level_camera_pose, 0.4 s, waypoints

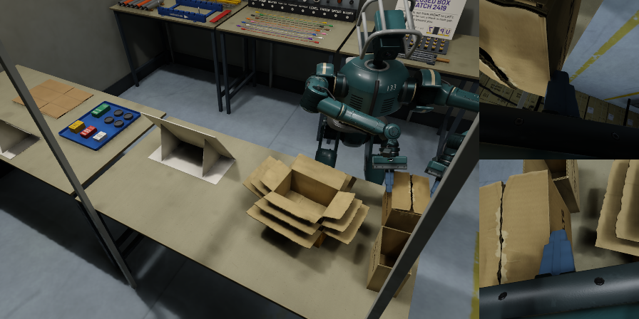R 509 941 807, -3 73 -68, -97 14 20, 0. L 644 938 758, -40 74 -54, 88 16 -44, 0. Base. Camera 1170, -3 69 72, 100 4 0
R627735452497573432403514520000 L661734439460574446588516456000 B500500500

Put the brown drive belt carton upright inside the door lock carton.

R621711450521573435402517487000 L652710449475574437597517482000
